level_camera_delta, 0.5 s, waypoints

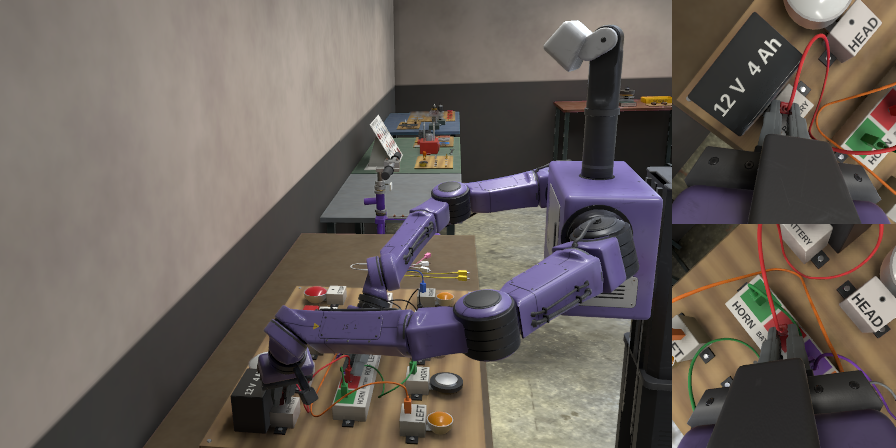R 5 676 1184, -35 83 -42, -77 0 64, 12. L -138 679 1093, -18 88 44, 94 2 34, 12. Base. Camera 749, -1 29 96, 100 4 0

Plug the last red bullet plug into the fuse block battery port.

R498520501503500498488 L499506501499501497488 B500500500
